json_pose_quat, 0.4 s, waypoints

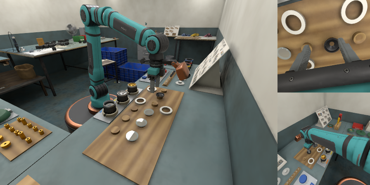R 580 -361 70, -1 0 -100, 32 95 0, 64. Camera 586 -986 391, -13 86 -49, 99 14 -2
{"arm": {"position": [0.580, -0.361, 0.070], "rotation": [0.003, -0.164, -0.986, 0.001], "gripper": 0.064}}

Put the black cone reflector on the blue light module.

{"arm": {"position": [0.610, -0.352, 0.050], "rotation": [0.000, -0.164, -0.986, -0.001]}}
